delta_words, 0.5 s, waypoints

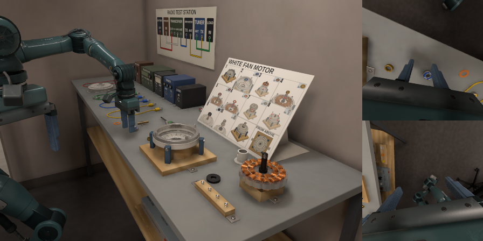R -289 239 440, 0 100 0, -63 0 -78, 110. L -203 403 971, -1 100 1, -61 -1 79, 44. Base. Camera 436, 0 36 93, 100 0 0

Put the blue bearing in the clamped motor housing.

R right 0 L down 14 away 2
